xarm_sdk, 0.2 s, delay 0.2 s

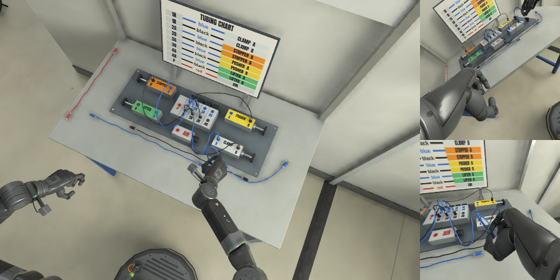R 678 -39 978, 33 50 -80, 87 -50 4, 2, tips 17 34 106, 19 57 108, 6 46 63, -10 44 55, -22 42 50. L 353 361 1027, -2 -18 -98, -99 17 -1, 13, tips 18 -27 107, 18 -66 108, 7 -43 74, -10 -40 66, -22 -40 59. Base. Camera 373 -179 2094, 33 15 -93, 42 -91 0
right.set_servo_cartesian([678.3, -38.7, 978.3, 176.8, -36.9, 62.1])
right.set_gripper_position(16)
right.move_thumb(17.3, 34.5, 106.4)
right.move_index(18.6, 56.9, 107.9)
right.move_middle(6.4, 45.6, 62.8)
right.move_ring(-10.4, 43.7, 55.5)
right.move_little(-22.3, 41.9, 50.4)
left.set_servo_cartesian([353.2, 360.9, 1027.1, -179.7, -10.2, -99.8])
left.set_gripper_position(112)
left.move_thumb(17.6, -27.1, 106.6)
left.move_index(17.6, -66.2, 107.7)
left.move_middle(6.5, -43.3, 74.0)
left.move_ring(-9.6, -39.9, 66.2)
left.move_little(-21.7, -39.6, 59.1)
base.move(0.0, 0.0, 0.0)

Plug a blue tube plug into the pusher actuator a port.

right.set_servo_cartesian([682.0, -38.8, 975.4, 177.0, -36.8, 62.0])
right.set_gripper_position(0)
right.move_thumb(17.6, 41.3, 103.2)
right.move_index(19.4, 50.7, 104.8)
right.move_middle(6.4, 45.6, 62.9)
right.move_ring(-10.5, 43.9, 55.3)
right.move_little(-22.0, 41.9, 50.4)
left.set_servo_cartesian([357.1, 360.8, 1025.7, -179.9, -10.3, -99.8])
left.set_gripper_position(111)
left.move_thumb(18.0, -27.7, 106.6)
left.move_index(17.6, -66.1, 107.7)
left.move_middle(6.6, -43.7, 73.4)
left.move_ring(-9.7, -39.8, 66.2)
left.move_little(-21.5, -39.6, 59.2)
base.move(86.9, 6.1, 0.1)
